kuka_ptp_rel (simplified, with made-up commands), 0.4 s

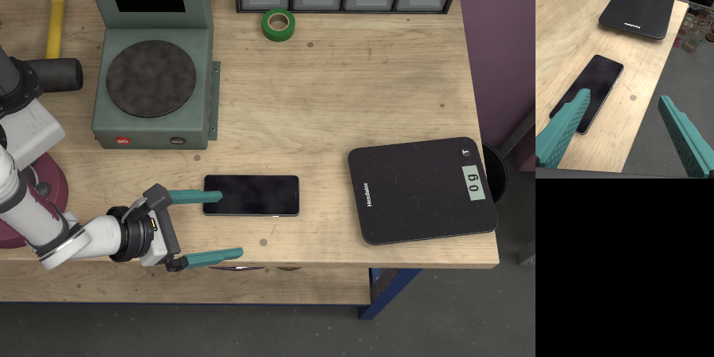R joints -5 32 146 102 58 -12, 298 195 996, 31 71 -63, 91 -40 -1, 80. Camera 532 56 1791, -28 27 -92, 70 71 0

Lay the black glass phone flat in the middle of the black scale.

PTP_REL {A1 -25.88, A2 3.38, A3 0.08, A4 40.56, A5 -7.72, A6 0.09}
